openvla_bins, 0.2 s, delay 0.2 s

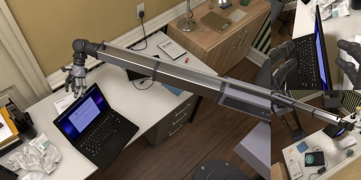R -319 13 1195, -21 95 25, -67 -32 67, 73, tips 18 -45 147, 18 44 147, -18 45 147, -18 -44 147. Camera 1266, 0 -57 -82

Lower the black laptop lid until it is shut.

128 137 141 128 128 128 149 128 128 128 128 128 128 128 128 128 128 128 128
